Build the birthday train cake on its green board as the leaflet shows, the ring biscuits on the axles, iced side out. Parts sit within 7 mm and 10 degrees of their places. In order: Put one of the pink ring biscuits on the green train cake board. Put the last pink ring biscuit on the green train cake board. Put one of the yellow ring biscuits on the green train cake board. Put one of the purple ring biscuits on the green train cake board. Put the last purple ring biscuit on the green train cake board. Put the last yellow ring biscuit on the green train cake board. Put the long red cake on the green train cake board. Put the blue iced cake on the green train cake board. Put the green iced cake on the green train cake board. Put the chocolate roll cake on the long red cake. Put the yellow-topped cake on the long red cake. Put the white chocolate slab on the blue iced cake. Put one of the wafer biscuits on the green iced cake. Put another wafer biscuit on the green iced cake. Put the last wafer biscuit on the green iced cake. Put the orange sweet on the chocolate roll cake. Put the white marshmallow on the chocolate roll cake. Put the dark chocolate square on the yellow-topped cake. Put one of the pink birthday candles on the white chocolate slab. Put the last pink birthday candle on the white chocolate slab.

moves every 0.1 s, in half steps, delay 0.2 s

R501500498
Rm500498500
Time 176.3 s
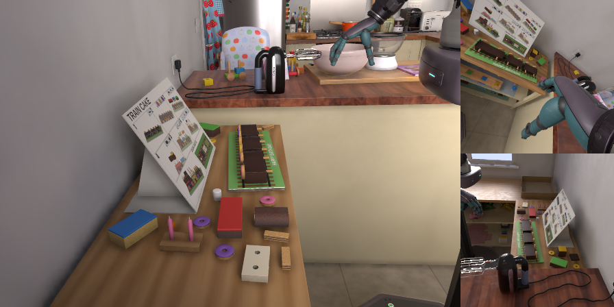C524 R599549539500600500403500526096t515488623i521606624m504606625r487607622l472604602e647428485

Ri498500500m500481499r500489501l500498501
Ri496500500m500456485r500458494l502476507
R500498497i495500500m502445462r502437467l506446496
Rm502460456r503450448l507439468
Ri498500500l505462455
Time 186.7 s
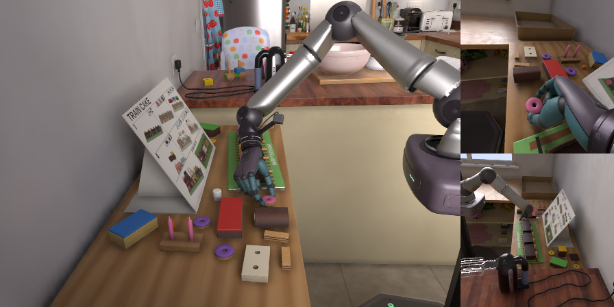C524 R521619451542587472444500417024t515520624i515573625m506544572r490540564l479539558e576515494

Rt500504500i500495500r500501498
R503498500
hold
hold
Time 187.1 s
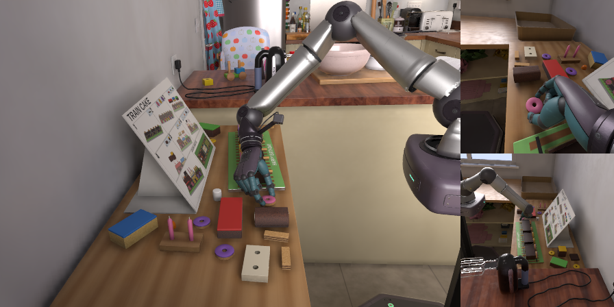C524 R521619451542587472444500417023t515520624i515572625m506544569r490541561l478540556e576515494

hold
R504486498508498506500
R505476496517492510500
R506468495529488518500
R508468496535484520500
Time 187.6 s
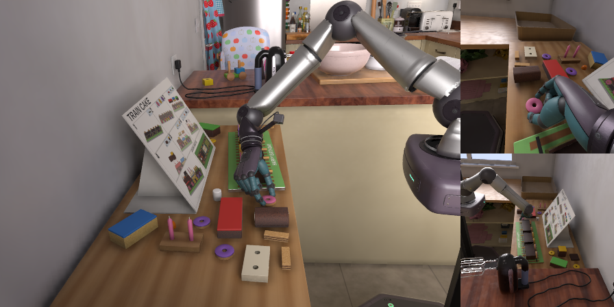C524 R521619451541587473444501417022t515520625i515571625m506544568r490541561l478540555e576514494

R510470497538484522500
R512474497540482524500
R512476497540482524500t500506499i500495499
R514478498540482524500
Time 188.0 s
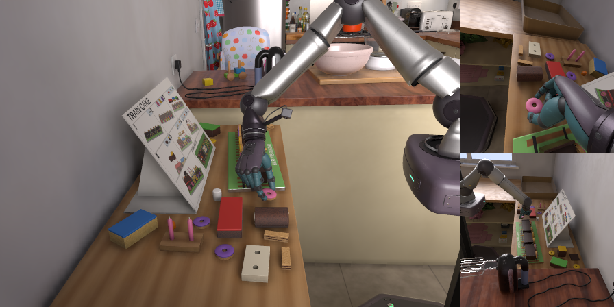C524 R522614451533594492450510414022t515521625i515571625m506544568r490541561l478540555e580503486

R514480501540482524500
R517484500541480525500
R516486502540480526500
R518488503537480527500
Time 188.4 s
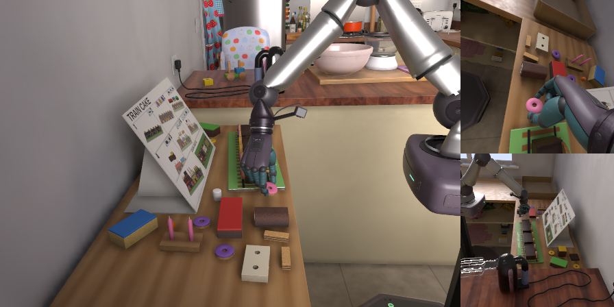C524 R524611451520596517457524413021t515521625i515571625m506544568r490541561l478540555e584493476

R518490506536480528500
R520494507532480531500
R521496508531478532500
R523496512528476533500
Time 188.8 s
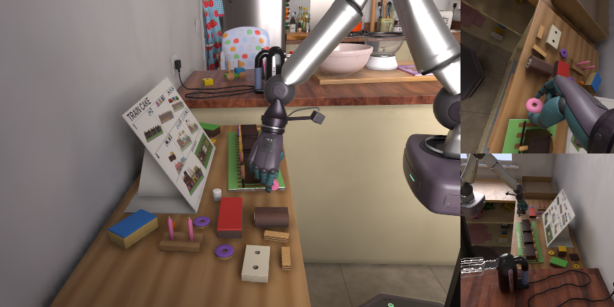C524 R525609453503592539462538415021t515521624i515571625m506544568r490541561l478540555e589485465

R524496517527474534500
R525496523524474535500
R529496531522472535500
R532498535519472536500
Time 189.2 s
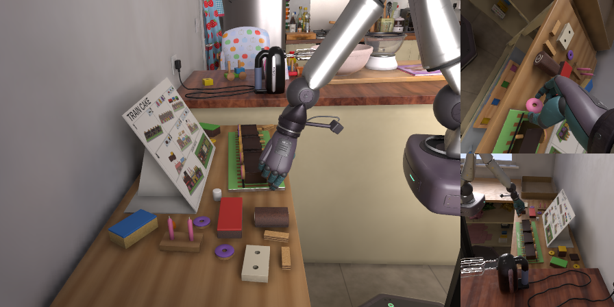C524 R528608455481582554465545418021t515522624i515571625m506544568r490541561l478540555e595480457

R534498542517470534500
R533498546515468533500
R529500545512468531500
R524502542507468527500
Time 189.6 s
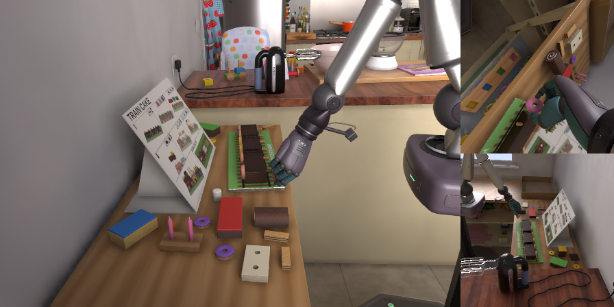C524 R532607460456569558469548418021t515522624i515571625m506544568r490541561l478540555e599478456

R518504537504470522500
R513506534502472518500
R509510531501474516500
R506514529499476514500
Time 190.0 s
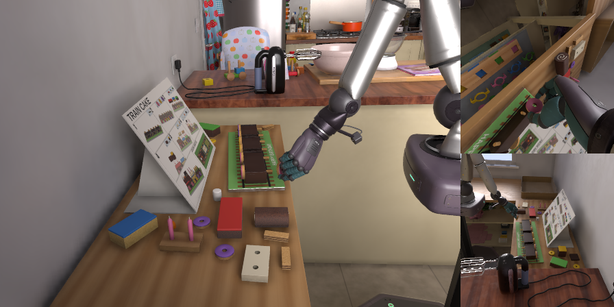C524 R535607467436557551476549416020t515522624i515571625m506544568r490541561l478540555e602479465

R505516528499476512500
R502516528497476510500
R501518526497476510500e510534569
R500520524495476511500e508538567
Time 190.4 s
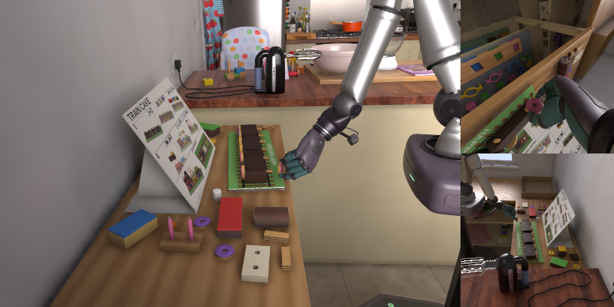C524 R535609472425551541485547413020t515522624i515571625m506544568r490541561l478540555e603483476

R496520522495474511500e504538562
R494518518496476509500e498536550
R495514511498482506500
hold
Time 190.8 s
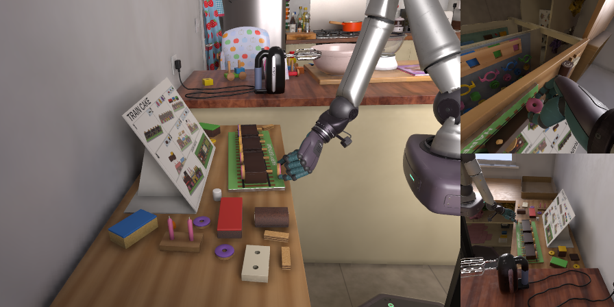C524 R535612475417547529494545411020t515522624i515571625m506544568r490541561l478540555e604489486

hold
hold
hold
hold
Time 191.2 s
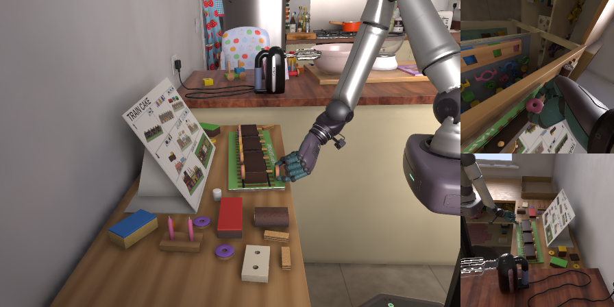C524 R534614477413545522500544410020t515522624i515571625m506544568r490541561l478540555e604492491

Rt499504499i501495499
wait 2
R496498499500502500500
R490498497500502497500
R485498497
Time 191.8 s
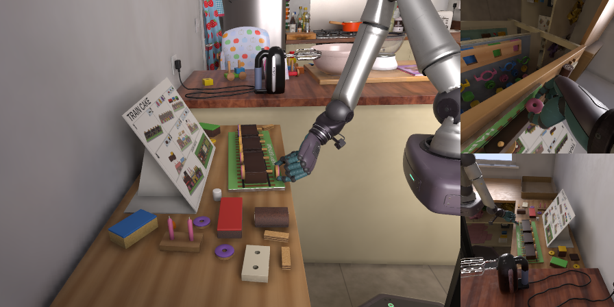C524 R534614477413545522500544410021t514521624i515570625m506544568r490541561l478540555e604492491

R484498498
R483498500500502500500
R483498500
R482498497
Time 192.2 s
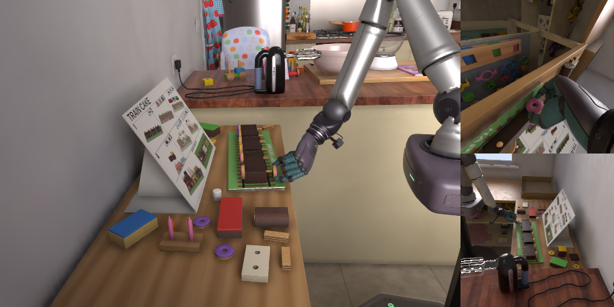C524 R532614476414546522500544410021t514521624i515570625m506544568r490541561l478540555e603492490

R484498498
hold
hold
R500500500t501506500i500497500
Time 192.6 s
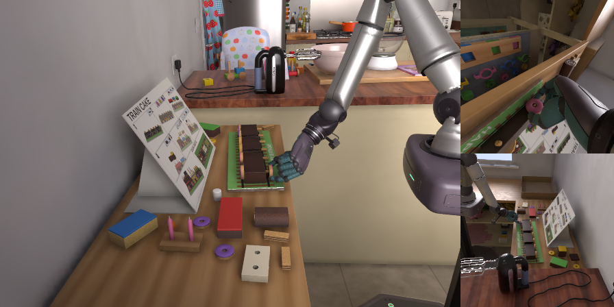C524 R529613476414546523499544410021t514521624i515570625m506544568r490541561l478540555e601492490

hold
hold
hold
hold
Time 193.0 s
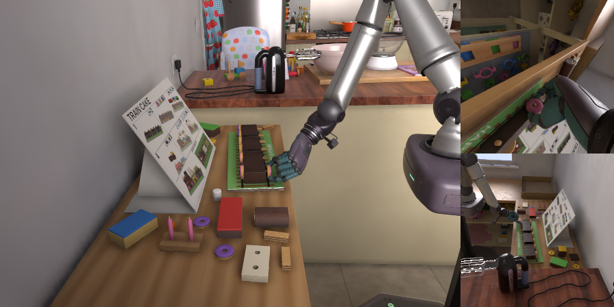C524 R528613477414546523499544410020t514521625i515570625m506544568r490541561l478540555e601492490

Rt500502500i500498500
Rt500499500i501500500
Rt500498500i500502500
R503498500t500496500i500504500
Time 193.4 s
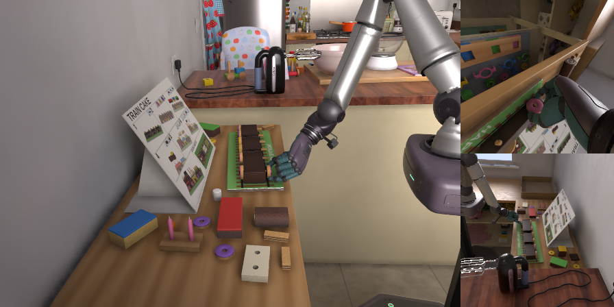C524 R528614477414546523499544410020t514522625i515570625m506544568r490541561l478540555e601492490

R518492498t500493500i499508500m500500502r500500501l500500501
R534484500t501495500i500506500m500500504r500500502l500500502
R534484500m500500504r500499503
Rm500500503r500499503l500500502
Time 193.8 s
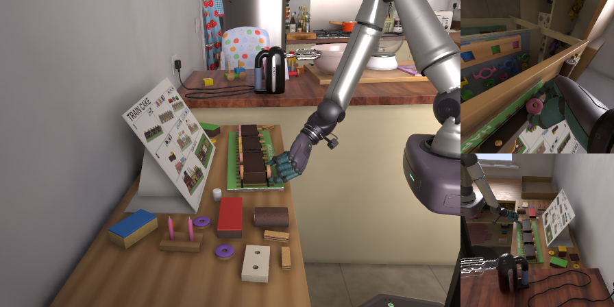C524 R528613476414546523499544410027t514517625i515575626m506544569r490541561l478540555e601492490

Rt500500499m500500502r500500502
Rr500500502
Rl501499502
hold
